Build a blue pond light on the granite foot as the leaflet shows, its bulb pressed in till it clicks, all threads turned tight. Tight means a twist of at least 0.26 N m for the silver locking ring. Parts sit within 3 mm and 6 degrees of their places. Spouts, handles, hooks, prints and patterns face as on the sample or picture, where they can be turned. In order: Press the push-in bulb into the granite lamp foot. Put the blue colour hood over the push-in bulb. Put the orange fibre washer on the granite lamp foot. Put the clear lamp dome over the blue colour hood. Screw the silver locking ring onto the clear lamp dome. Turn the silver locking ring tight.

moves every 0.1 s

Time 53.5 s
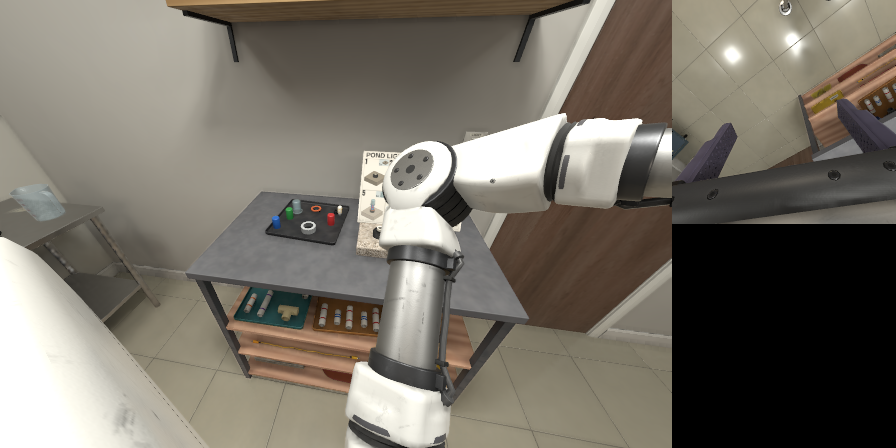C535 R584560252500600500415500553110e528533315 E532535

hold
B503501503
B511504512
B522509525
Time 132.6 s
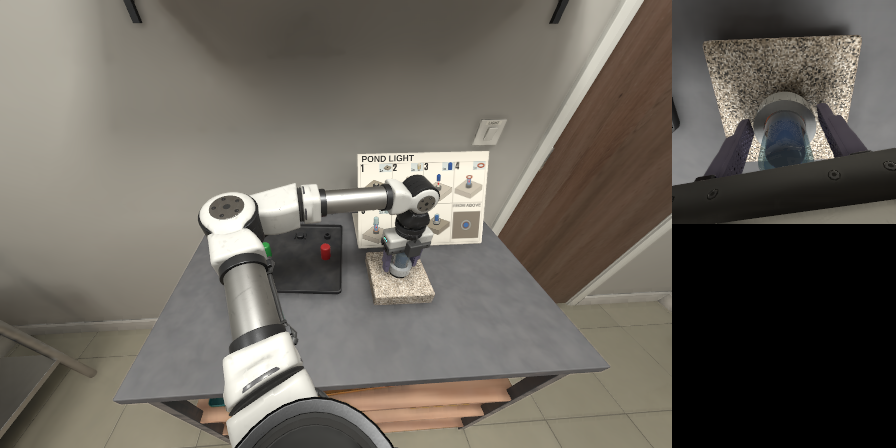C540 R542625351500600500594500534070e455564325 E488540

R500500500500441500500
R500500500500441500488
R500500500500441499500e501491498
R500500500500445499500
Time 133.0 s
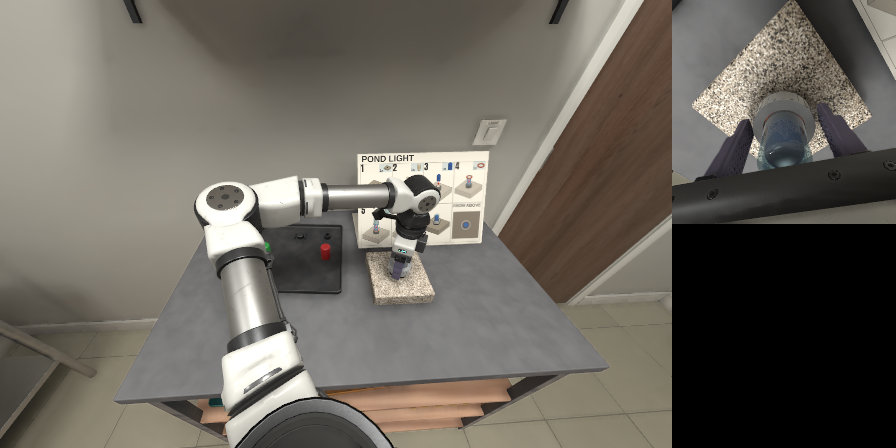C540 R542625351500600501532499595070e456559324 E488540

R500500500499466500500
R500500500499488500500
R500500500500498500497
hold
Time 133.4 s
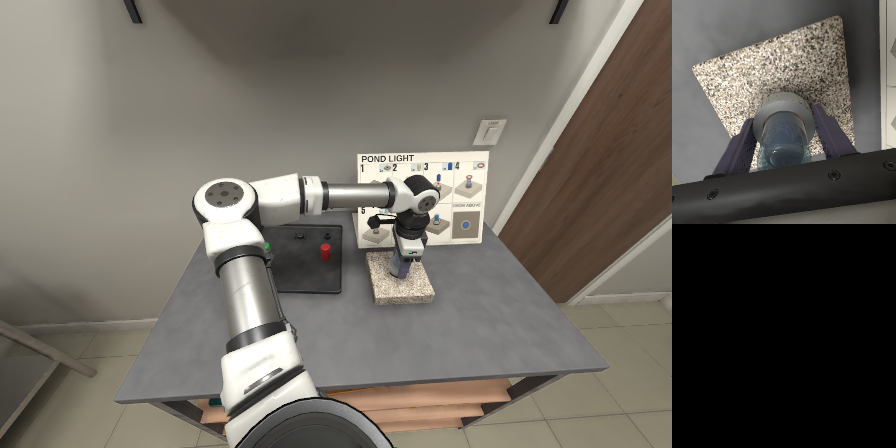C540 R542625351500600500502500600058e456557323 E488540

R500500500500500500496
R500500500500500500509
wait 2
R500500500500525500500
R500500500500550500500
R500500500500558500500
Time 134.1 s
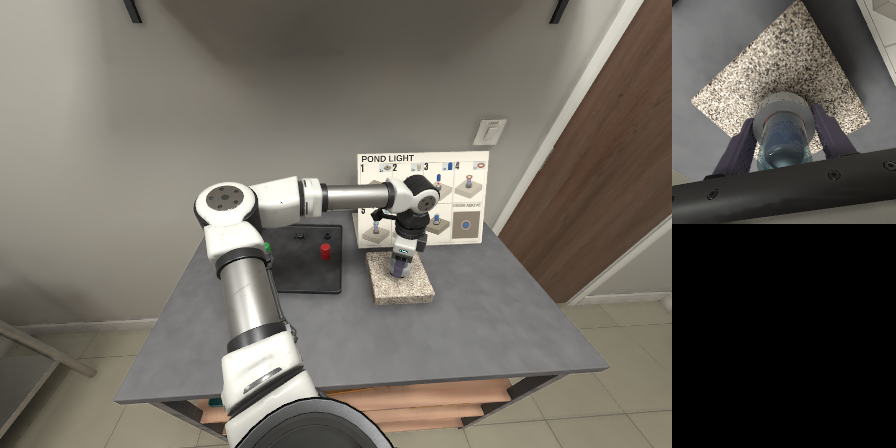C540 R542625351500600500548500588058e456559324 E488540

R500500500500559500500
R500500500501559500500
R500500500501559500500
R500500499501560500500e499512502
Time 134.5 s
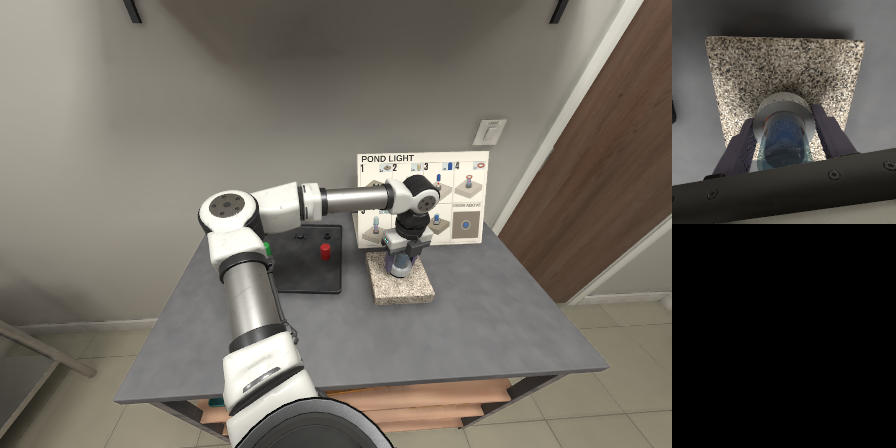C540 R542625351500600500598500518059e455563325 E488540

R500500499500557500500
R499500499500543500500
R499500499500528500500
R499500499500521500500
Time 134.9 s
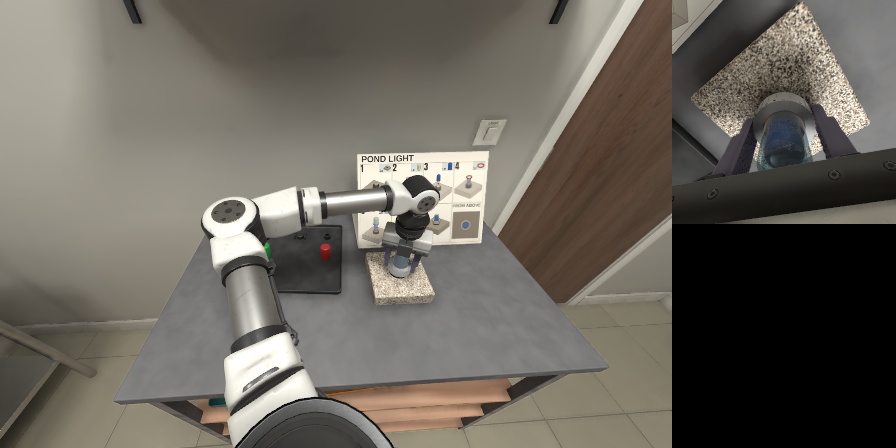C540 R542625351500600500592500461059e455567325 E488540

R499500499500519500500
R499500499500519501500
R499500499500522501500
R499500499500536501500
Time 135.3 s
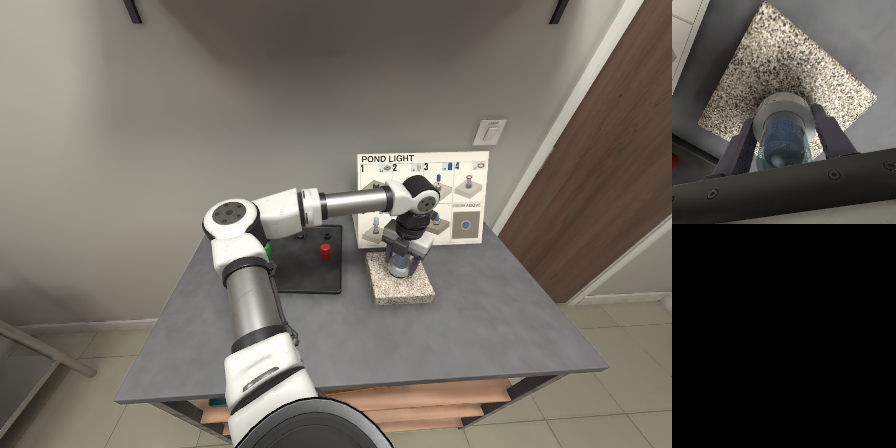C540 R542625351500600500574500433059e455568325 E488540

R499500499500551501500
R499500500500558501500
R500500500500483500500
hold
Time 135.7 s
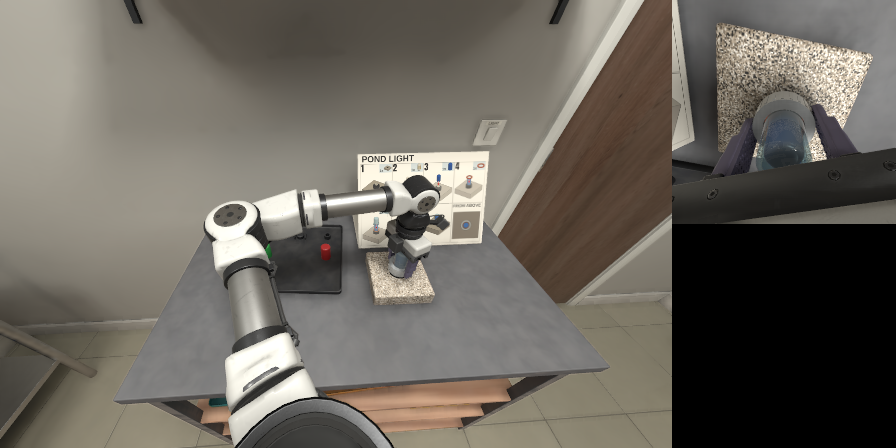C540 R542625351500600500553500415059e455569326 E488540

hold
hold
hold
R500503500500503500505
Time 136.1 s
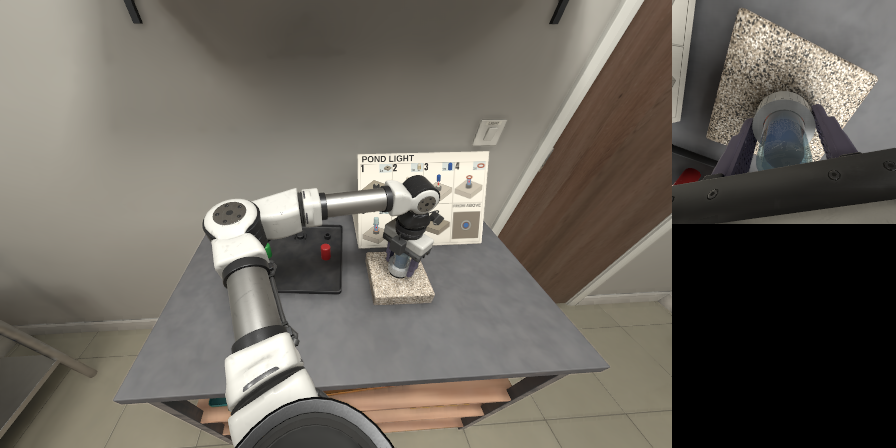C540 R542625351500600500563500422059e455568326 E488540

R500505500500507500500
R500506500500510500500
R500507500500512500500
R500507500500513500500
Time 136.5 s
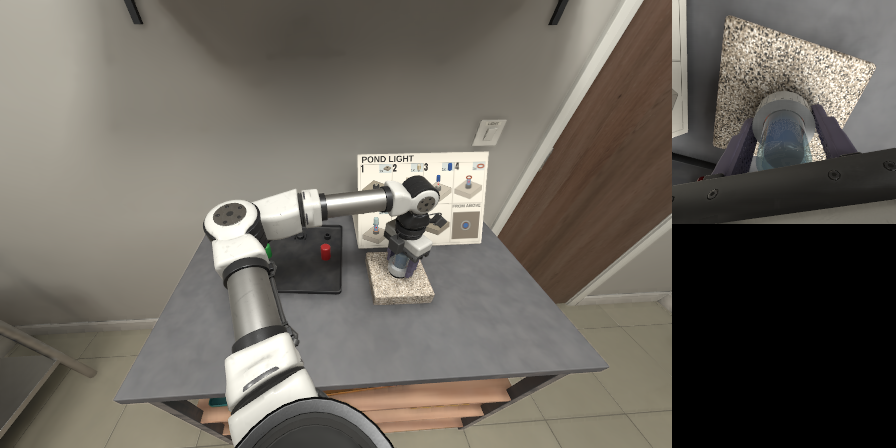C540 R542625351500600500551500414059e455569326 E488540

R500507500500513500500
R500507500500511500500
R500507500500509500500
hold
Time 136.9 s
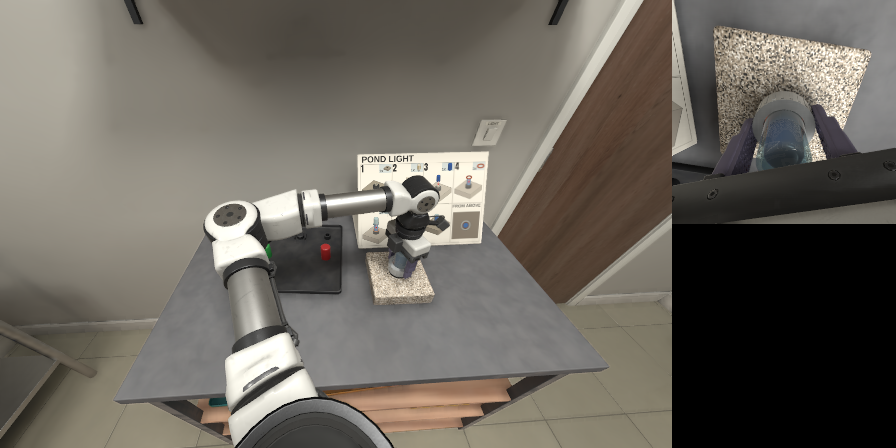C540 R542625351500600500539500408059e455569326 E488540

hold
R500507500500504500500
R500507500500505500500
R500507500500506500500
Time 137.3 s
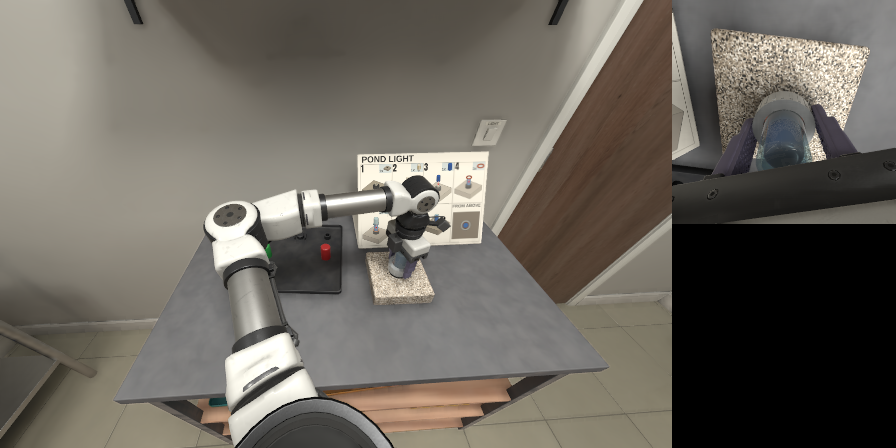C540 R542625351500600500536500407059e455569326 E488540

R500507500500507500500
R500507500500507500500
R500507500500506500500
hold
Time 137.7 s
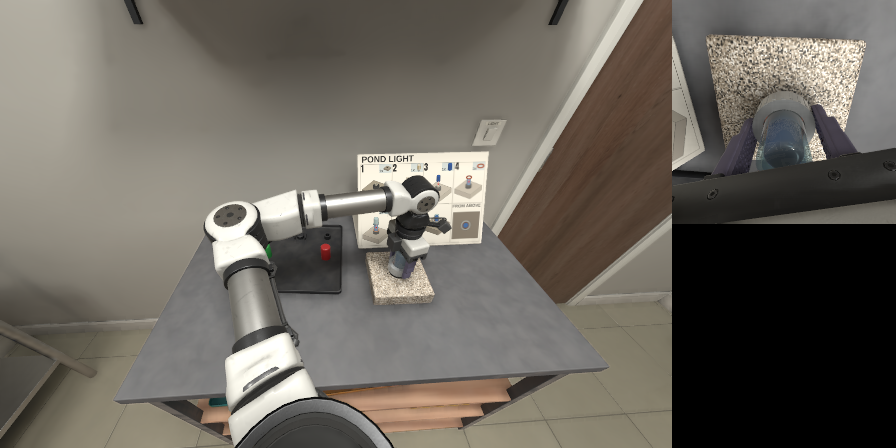C540 R542625351500600500529500404059e455570326 E488540

hold
R500507500500503500500
R500507500500505500500
R500507500500507500500
R500507500500509500500
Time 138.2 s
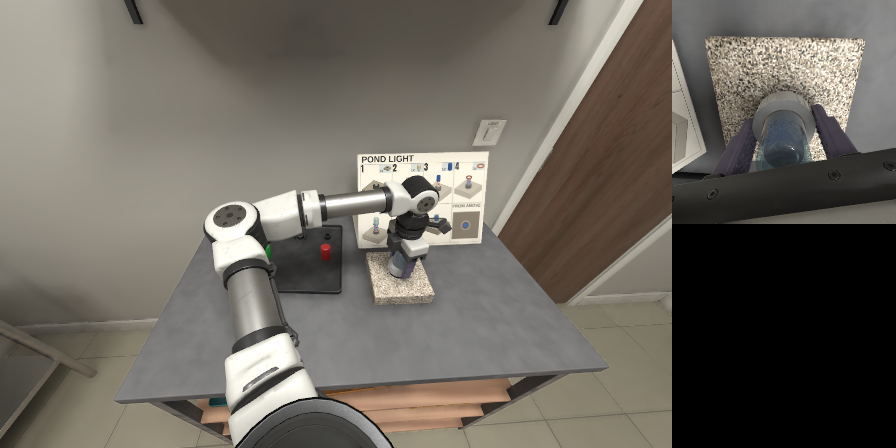C540 R542625351501600500527500404059e455570326 E488540

R500506500500509501500
R500506500500508501500
hold
hold
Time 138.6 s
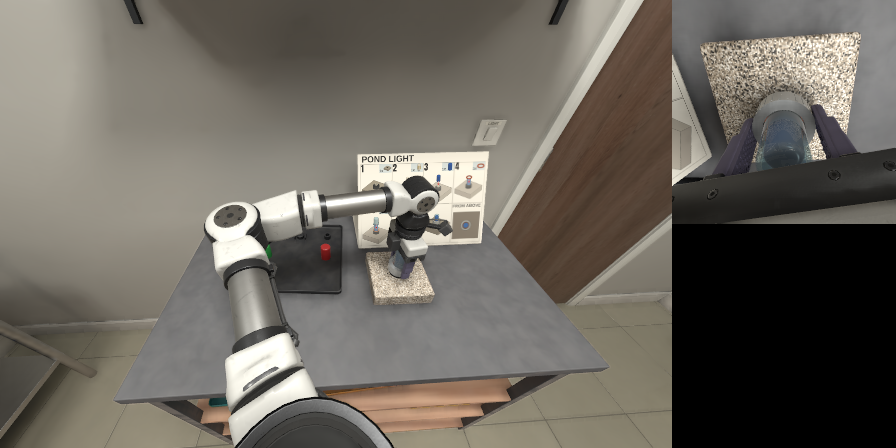C540 R542626351500600500520500402059e455570326 E488540

R500501501500500500500
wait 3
R500500500
hold
hold
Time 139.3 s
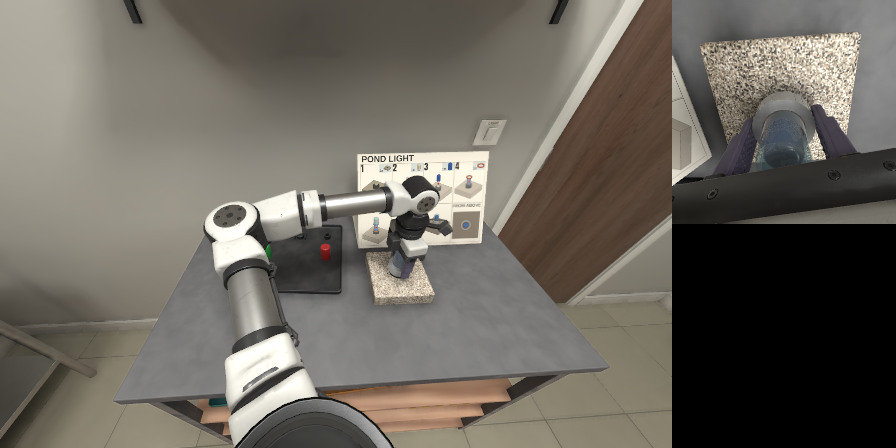C540 R542626351500600500520500402058e455570326 E488540

hold
R500500500500500500525
hold
hold
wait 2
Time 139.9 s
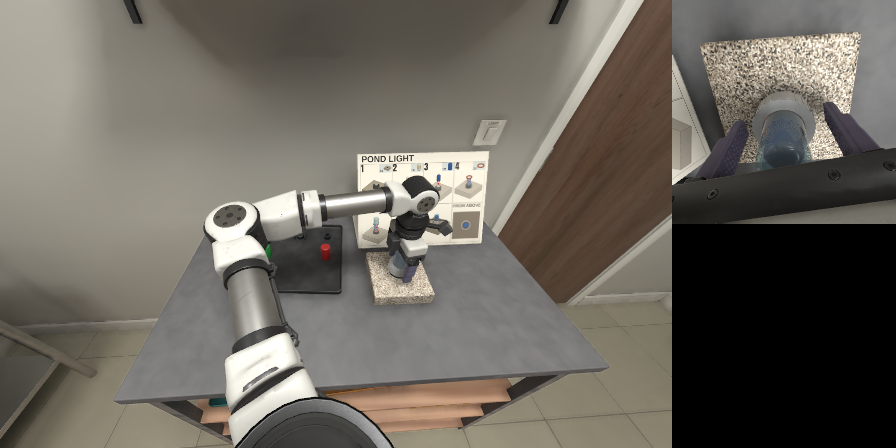C540 R542626351500600500520500402083e455570326 E488540

hold
hold
R500498500500502500500
R500494500500503500500
R500481500
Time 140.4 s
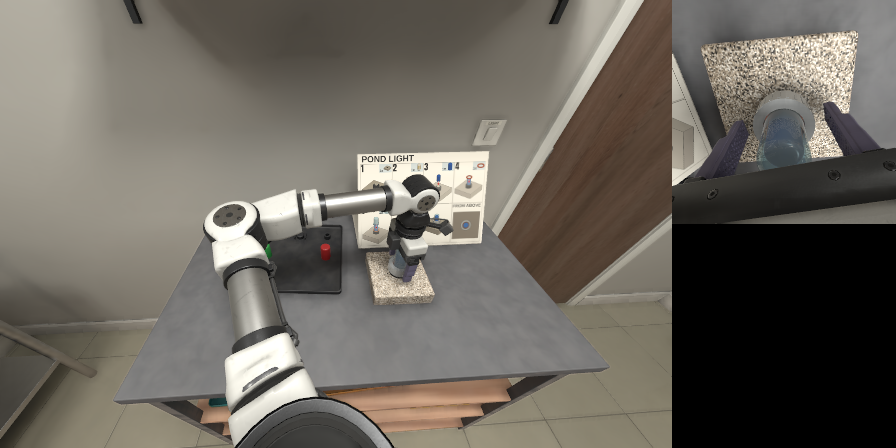C540 R542624351500600500518500402083e455569326 E488540

R500465500
R500454497
R499449493
R496453486
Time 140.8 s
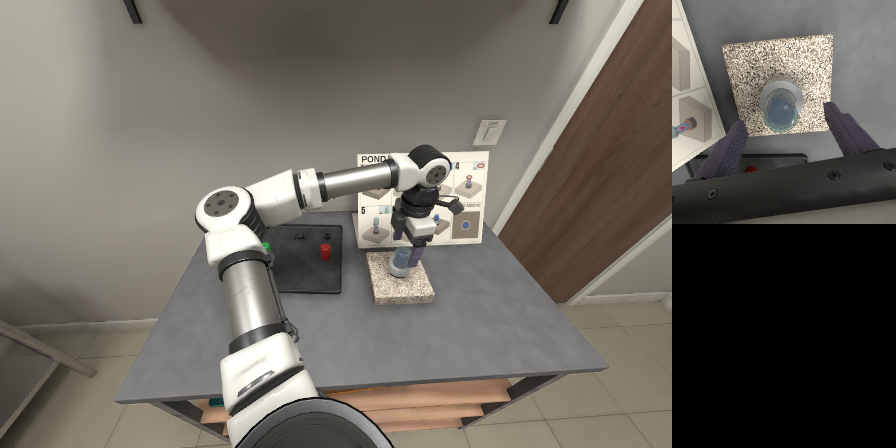C540 R541606350500600500518500402083e456560324 E488540

R492460477
R492471476
R494482483
R497492491
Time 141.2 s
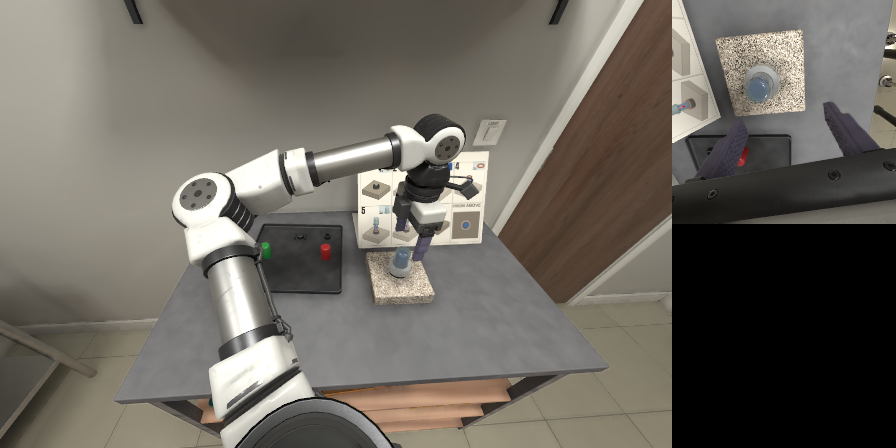C540 R539592341501600500518500402083e453553320 E488540

R499498497
hold
hold
hold
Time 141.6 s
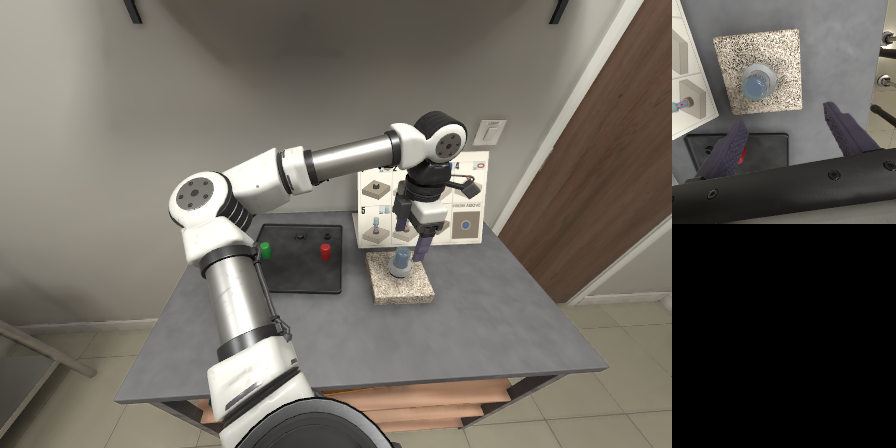C540 R538592340500600500518500402083e453552320 E488540

hold
R500500500
hold
hold
